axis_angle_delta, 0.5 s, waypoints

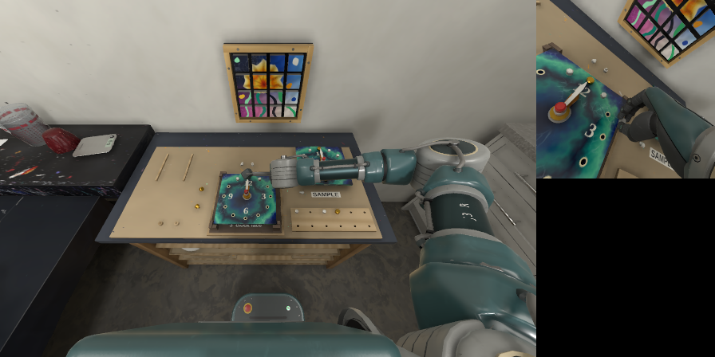R 511 -28 892, -1 1 -100, 100 1 -1, 3, tips 16 38 124, 24 54 125, 7 57 125, -10 42 56, -22 41 51. Base. Head 0 54. Camera 127 -2 1454, 59 0 -81, 0 -100 0

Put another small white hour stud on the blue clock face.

position: 0.9 2.9 -0.6; rotation: 0.79 -0.53 0.31 0.2; gripper: 0.0; thumb: 0.2 1.6 -0.6; index: -0.2 -0.6 -0.2; middle: -0.1 -0.9 -0.4; ring: 0.0 -0.1 0.1; little: 0.0 0.0 0.0
